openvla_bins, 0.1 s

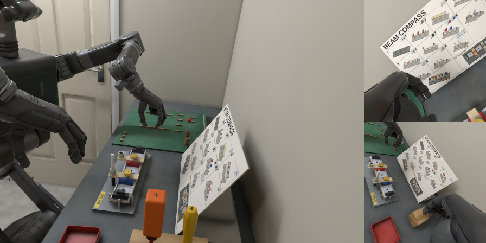R -249 65 459, -11 90 43, 84 -15 52, 64, tips 14 7 124, 21 86 126, 4 87 126, -13 87 122, -27 89 109. L -116 10 911, -7 90 43, -100 -8 2, 29, tips 15 -25 125, 24 -68 126, 6 -69 125, -10 -41 66, -21 -39 59. Base. Camera 593, 11 -90 -43

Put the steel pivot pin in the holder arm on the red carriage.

128 128 128 128 128 128 170 128 128 128 128 128 128 128 128 128 128 128 128 128 128 128 139 122 143 128 128 129 77 128 128 128 128 128 128 128 128 128 128 128 128 128 128 128 128 128 128
